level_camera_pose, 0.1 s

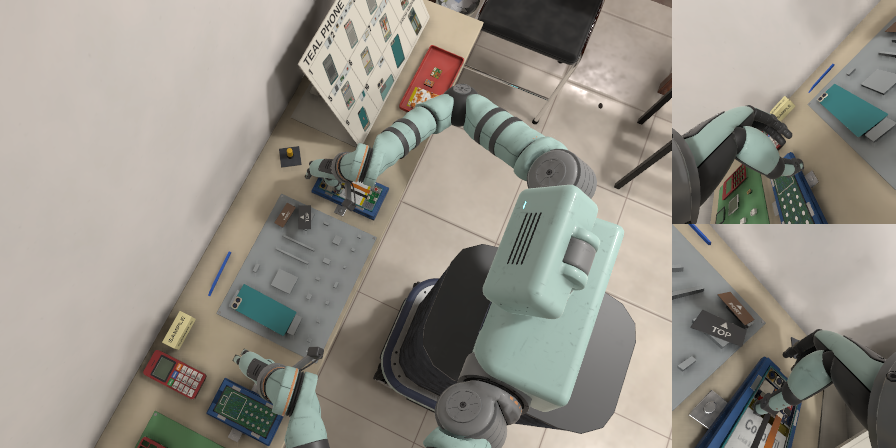R -35 1230 478, 0 100 0, -90 0 43, 49, tips 13 -4 105, 13 79 107, 6 37 62. L -151 1137 59, 0 100 0, 91 0 -42, 30, tips 12 -18 104, 20 -61 105, 5 -61 105. Base. Camera 1257, 0 96 29, 100 0 0
R491807370500600500410500543049t500500500i500500500m500500500 L462784265500600500591500458030t500500500i500500500m500500500 B500500500

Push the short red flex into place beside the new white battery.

Ri500504499m500500499 L462784265500600500591500458031i500499500
